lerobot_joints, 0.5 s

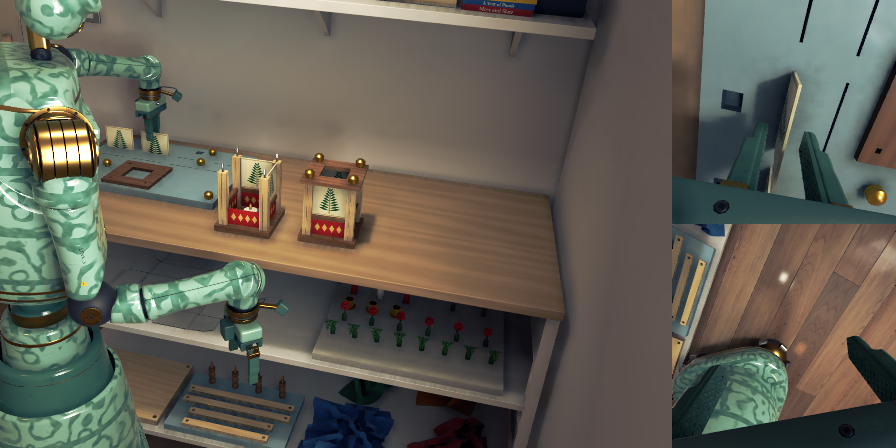R joints 6 -1 11 102 136 123 126, 371 -297 681, 0 0 -100, 0 -100 0, 110. L joints 55 78 -57 67 114 -93 -28, 414 634 864, 0 0 -100, -67 -74 0, 30. Torso joints 306. Base. Camera -17 -1366 1625, 43 77 -47, 89 -46 6
{"right_j1.pos": 5.8, "right_j2.pos": -1.3, "right_j3.pos": 11.2, "right_j4.pos": 102.0, "right_j5.pos": 136.5, "right_j6.pos": 123.2, "right_j7.pos": 125.8, "right_grip.pos": 100, "left_j1.pos": 54.9, "left_j2.pos": 78.3, "left_j3.pos": -57.3, "left_j4.pos": 67.2, "left_j5.pos": 114.3, "left_j6.pos": -92.7, "left_j7.pos": -27.6, "left_grip.pos": 27, "t1.pos": 305.6, "forward.pos": 0.0, "left.pos": 0.0, "turn_left.pos": 0.0}

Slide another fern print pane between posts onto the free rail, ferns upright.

{"right_j1.pos": 5.8, "right_j2.pos": -1.3, "right_j3.pos": 11.2, "right_j4.pos": 102.0, "right_j5.pos": 136.5, "right_j6.pos": 123.2, "right_j7.pos": 125.8, "right_grip.pos": 100, "left_j1.pos": 55.2, "left_j2.pos": 78.5, "left_j3.pos": -57.1, "left_j4.pos": 67.4, "left_j5.pos": 114.5, "left_j6.pos": -93.3, "left_j7.pos": -27.3, "left_grip.pos": 0, "t1.pos": 305.6, "forward.pos": 0.0, "left.pos": 0.0, "turn_left.pos": 0.0}
